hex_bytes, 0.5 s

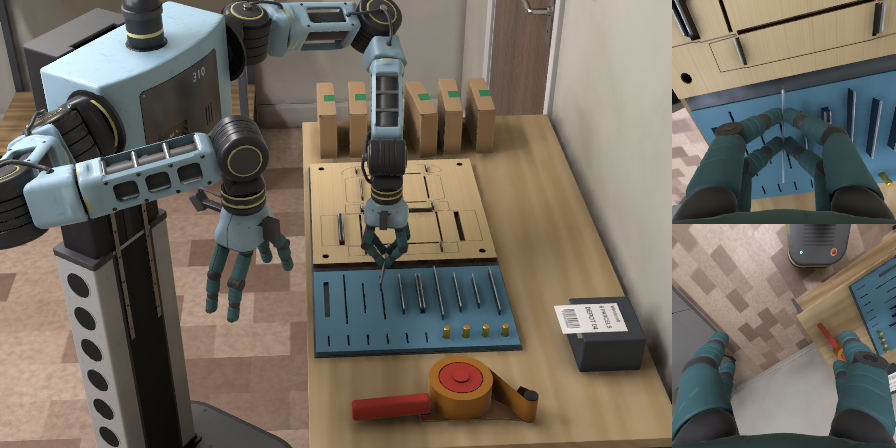R -135 887 1127, 0 100 0, 53 0 85, 112, tips 19 -66 131, 19 66 131, -19 66 131, -19 -66 131. L 78 1185 1589, 0 100 0, 99 0 -17, 0, tips 19 5 130, 19 -7 130, -19 -7 130, -19 5 130. Base. Camera 2056, -1 57 82, 100 2 0

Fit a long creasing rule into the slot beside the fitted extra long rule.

8008047FF800800800000800800800800800800800800800800800800B657D87FC8007F2C63FEF800800800800800800800800800800800800800800800
